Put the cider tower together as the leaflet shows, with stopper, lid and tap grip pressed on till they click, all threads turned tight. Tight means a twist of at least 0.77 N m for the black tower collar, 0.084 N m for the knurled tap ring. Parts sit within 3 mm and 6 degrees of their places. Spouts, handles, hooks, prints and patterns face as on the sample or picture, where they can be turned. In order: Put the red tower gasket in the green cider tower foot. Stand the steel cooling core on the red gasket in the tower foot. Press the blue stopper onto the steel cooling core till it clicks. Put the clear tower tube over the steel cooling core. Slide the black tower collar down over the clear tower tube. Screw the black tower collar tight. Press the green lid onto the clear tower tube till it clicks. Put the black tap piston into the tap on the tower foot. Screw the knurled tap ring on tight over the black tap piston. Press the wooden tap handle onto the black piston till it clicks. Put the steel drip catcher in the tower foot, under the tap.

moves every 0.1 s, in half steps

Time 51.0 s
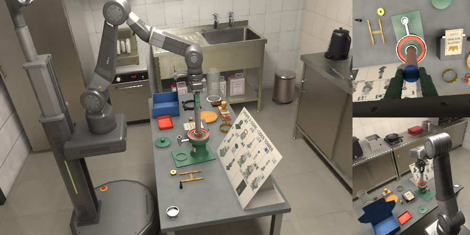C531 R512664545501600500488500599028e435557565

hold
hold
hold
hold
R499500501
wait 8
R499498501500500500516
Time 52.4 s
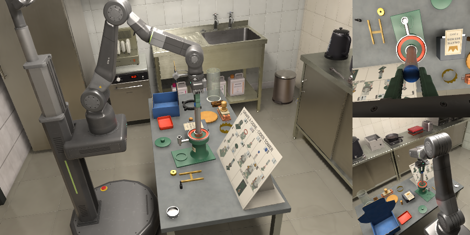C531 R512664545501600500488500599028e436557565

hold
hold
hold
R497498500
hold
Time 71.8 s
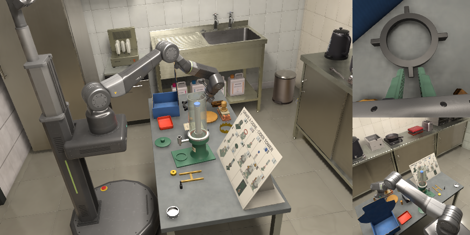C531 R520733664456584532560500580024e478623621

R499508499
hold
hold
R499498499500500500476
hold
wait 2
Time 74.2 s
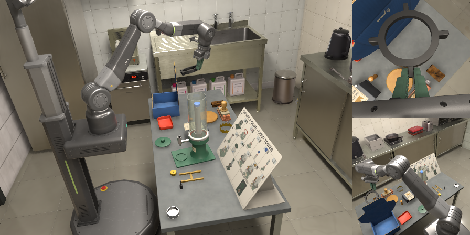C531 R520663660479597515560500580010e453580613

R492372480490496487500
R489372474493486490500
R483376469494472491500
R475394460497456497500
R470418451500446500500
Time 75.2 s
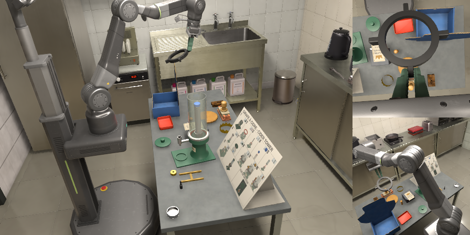C531 R507630636479598496481500598010e436563600

R467510437498436510500
R470508437496436510500
R471508439494436511500
R474508436491438511500
R478506435490438510500
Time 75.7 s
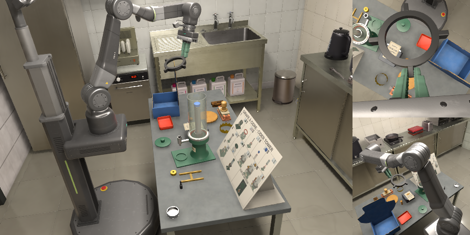C531 R500632621477595479434500575010e431559596

R483506433489436508500
R485506433489436508500
R491508433487438507500
R495508432486438505500
R497510433486438503500
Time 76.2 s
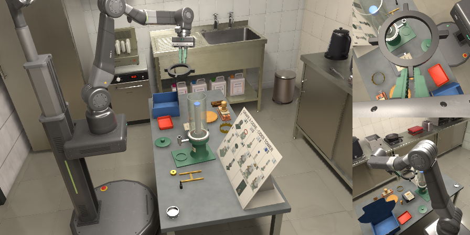C531 R498635601491590456402500519010e424555591

R498510435486438500500
R500508434486438500500
R501510435486438500500
R502512431486438497500
R504514424486438494500
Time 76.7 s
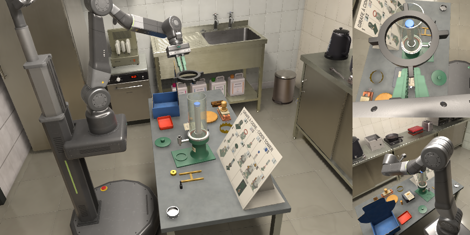C531 R499638585518584448406499466010e412550583

R504518410486438491500
R503522400489442491500
R498526404493458493500
R497530417494474494500
R499530442496488496500
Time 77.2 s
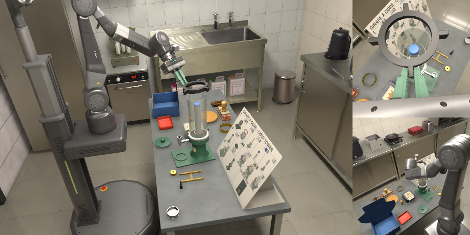C531 R499645561545577455430500429010e400547572

R499528467499496499500
R499516487
hold
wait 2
R500500500
R500502500
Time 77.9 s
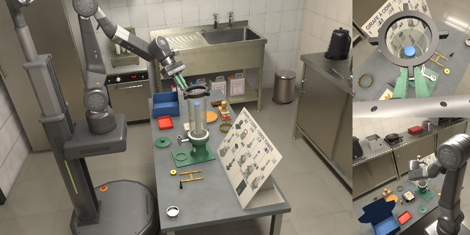C531 R499649557546577456431499427010e402547571

R500506500500500497500
R499510499
R499510499
R500510500
R500510500
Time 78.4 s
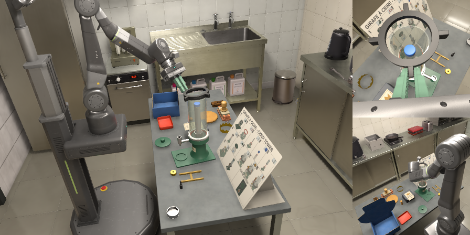C531 R499651557547576456431500427010e404548572

R499510501
R497510500
R499510499
R501510499500500497500
R501510499
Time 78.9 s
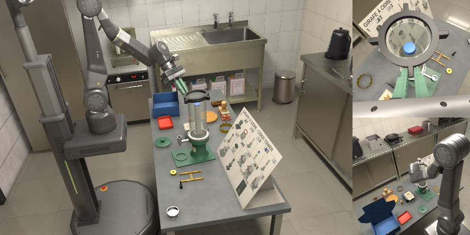C531 R500654557548576456431501427010e406548572

R501508496500500500500
R500506497501500501500
R500502500503500503500
R499500501504500504500
R499500501506500506500
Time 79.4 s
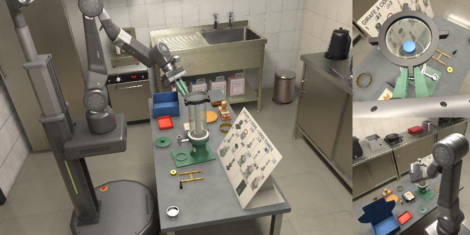C531 R500656556546578457431501427010e407548572

R499500501507500507500
R497500500507500507500
R497500500506500506500
R499500501504500504500
R500500500503500503500
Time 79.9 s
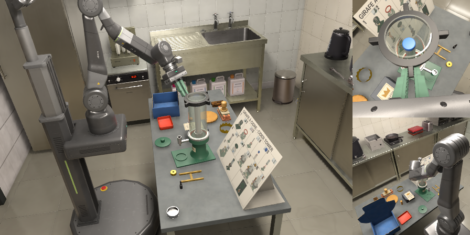C531 R499656557541583462431501427010e407548572

hold
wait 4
R499500501
hold
hold
R499516501
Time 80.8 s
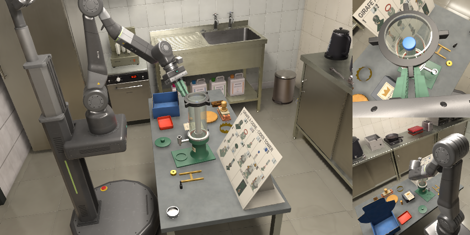C531 R500656557541583463431501427010e407548572

R500534500
R501556499
R499574499
R500584500
R500586500
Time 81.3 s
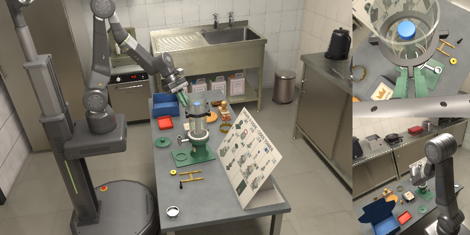C531 R500673557541583462431501427010e422552575

R499588499
R497588500
R499584501497500497500
R499576501496500496500
R499556501497498494500
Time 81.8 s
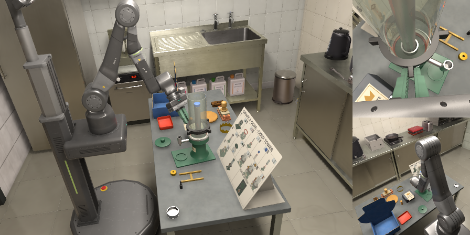C531 R500696557541582461431500428010e446563573

R499536501
R497518500500500497500
R499504501
hold
hold
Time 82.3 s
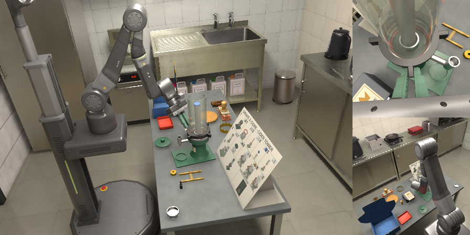C531 R500701557543581461431501427010e452567572

hold
R497502500
R497506500497500500500
R499506499
R501502499
R501498499501500501500
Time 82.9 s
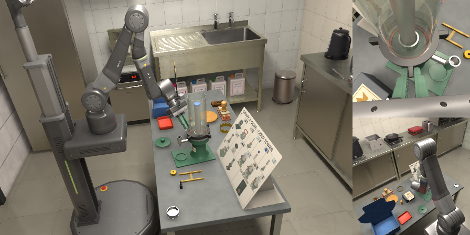C531 R499703557543581460431500427010e453568572

R501498499504500504500
R500498500
R500498500503500503500
R500504500
R501508499
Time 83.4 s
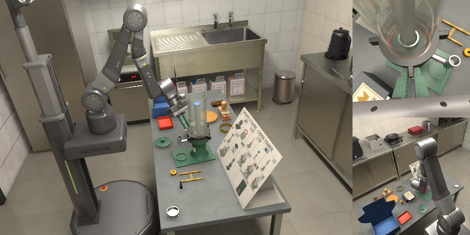C531 R499703557540583462431500428010e452567572

R500500500
hold
hold
hold
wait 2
R506498503500512500500
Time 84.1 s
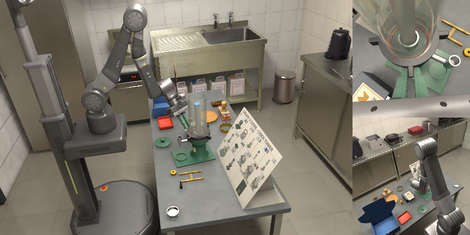C531 R500703557540583462430500428010e452567572

R514498509500526500500
R521500513499540499500
R525498514499548499500
R534498515499558499500
R541498513499568499500
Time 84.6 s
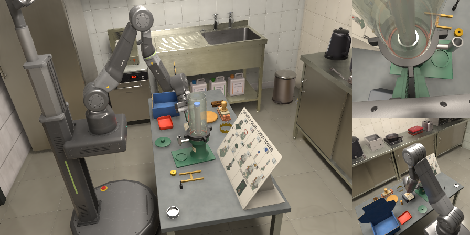C531 R505703561521584449408500461010e455571587

R547500508499576499500
R549500502499580499500
R548500495499580499500
R548500487500580497500
R546500478500582497500
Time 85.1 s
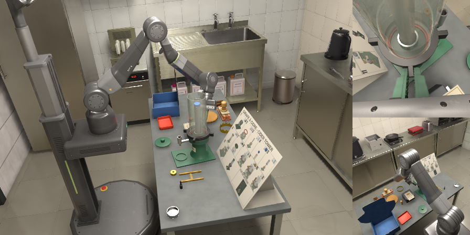C531 R519703561476583450410499543010e469585590

R543500472500582497500
R539500465500582497500
R532500461500582497500
R526498455500582497500
R518498452500582497500
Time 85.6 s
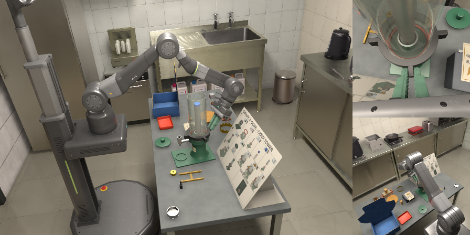C531 R528703551447583482467500595010e482601575

R511498448500584497500
R502500448499584499500
R494500448499584499500
R487500452499582499500
R478500454499582499500
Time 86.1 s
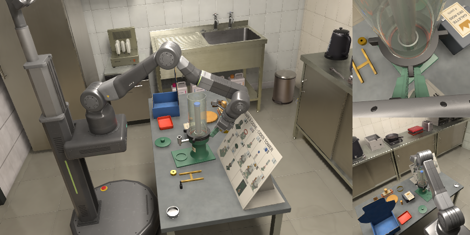C531 R528703539448583521537500593010e484604554

R469500457500584500500
R464500463500584500500
R458500468500584500500
R456500475500582500500
R452500482500582500500
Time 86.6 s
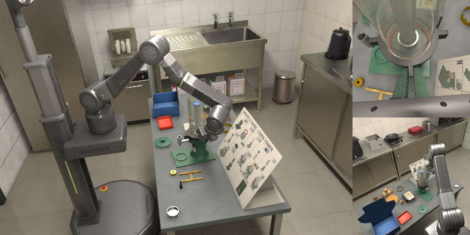C531 R519703529479583551592499538010e472592537

R449500491500584500500
R448500498501584501500
R450500506501580501500
R456500512501572501500
R464500515501558501500
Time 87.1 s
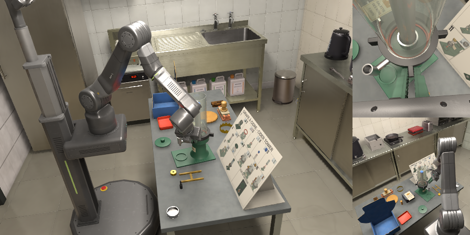C531 R505703529524583550591499459010e455576533

R476500512501540501500
R484500510501524501500
hold
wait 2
R500500500
R500500500501500501515
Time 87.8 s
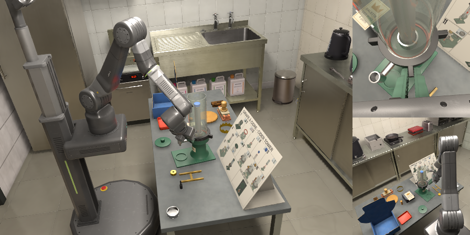C531 R503703531531583546584499445010e451572535

hold
hold
hold
hold
hold
R499496501
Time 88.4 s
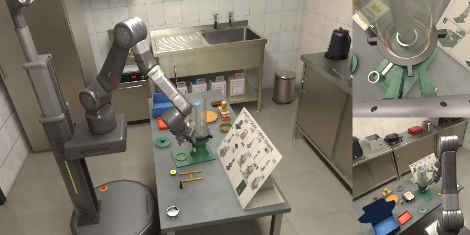C531 R503703530531583546583500445025e451572535

R499486501
R499474501500498500500
R504470499500488500500
R511476494500474500500
R524486490500452500500
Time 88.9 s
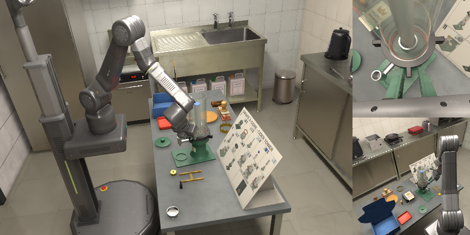C531 R504698530526583549588500453025e450571536

R538494491500430500500
R552498494501410499500
R557500504501400499500
R556500515500396500500
R552500528501394501500
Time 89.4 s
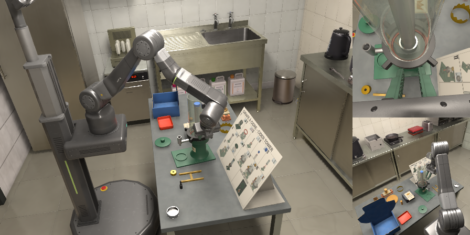C531 R518697529481583553594500534025e469588537

R546498539501394501500
R536500546501396501500
R526500553501396501500
R516500557501394501500
R506498558500394500500
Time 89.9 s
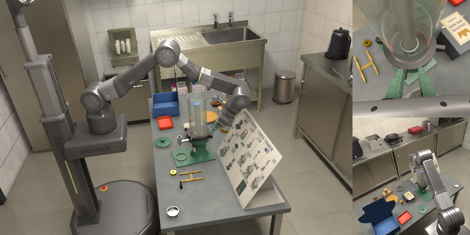C531 R528697541444582513523500597025e484603558

R495498558500396500500
R484496555500396500500
R474500551499394501500
R465500545499394501500
R458498538500394500500
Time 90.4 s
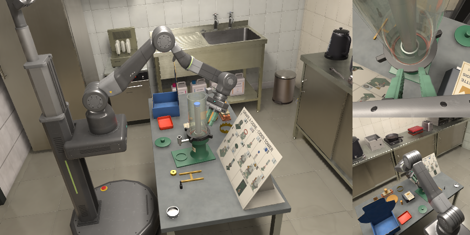C531 R524698555454581464438500579025e476592583

R450498529500394500500
R447500520500396500500
R446500508500396500500
R446500496500398500500
R452500491500414500500
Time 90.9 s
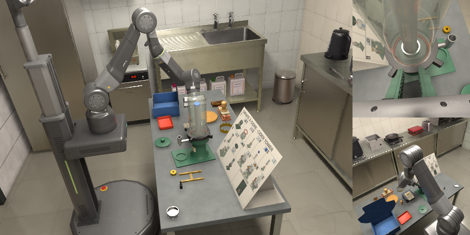C531 R510697560511580442402500482025e456573589

R463502488501432499500
R471502484501438499500
R473500481500442500500
R476500481500448500500
R482500481500452500500
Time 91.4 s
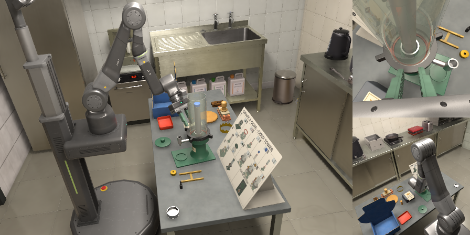C531 R502698556541581457428500431025e449565574

R485498481503456500500
R489498483503462500500
R495504486500474500500
R499516493499488499500
R501520499
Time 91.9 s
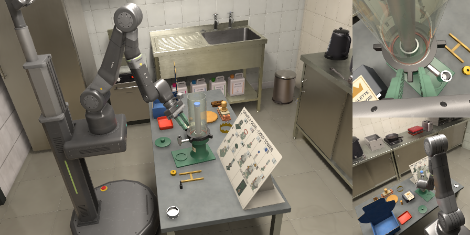C531 R499700553551581471450500413025e447564559

hold
R500502500
hold
hold
R504498507500514500500
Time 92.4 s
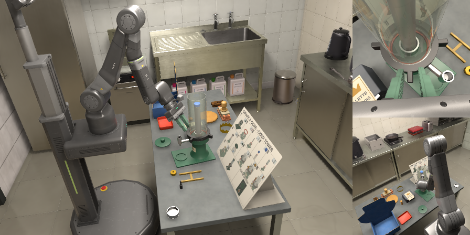C531 R499701553551581471450500413025e449565559

R507498513500528500500
R511498517500538500500
R515498519500546500500
R518498519500550500500
R520498517499552499500
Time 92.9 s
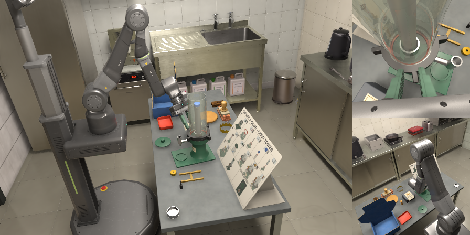C531 R503701557535581453420500440025e453568577

R524498516499556499500
R525498514499558501500
R530498510500564500500
R540498506500582500500
R551500501500600500500
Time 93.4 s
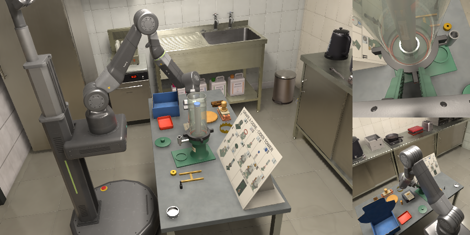C531 R511701560505581442400500492025e460576590

R555500494500608500500
R553502480499610501500
R547500468500610500500
R540500458500608500500
R530498448500608500500
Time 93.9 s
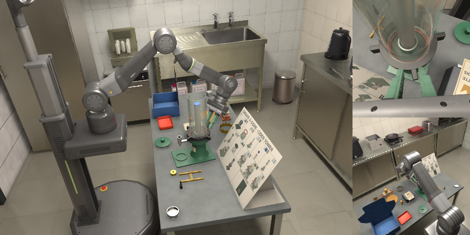C531 R524701555453581465440499580025e479597581

R521498441497610500500
R508498436497610500500
R497500436499610501500
R484498438500610500500
R474498442500608500500
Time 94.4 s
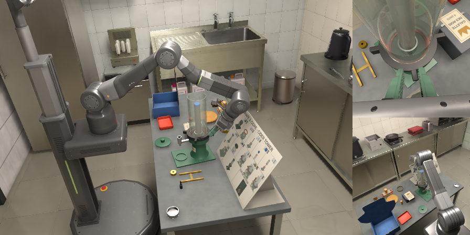C531 R526702539448581527545499589025e484604554

R464496449499608501500
R454496458499610501500
R448496467499610501500
R442498478500610500500
R441498491500608500500
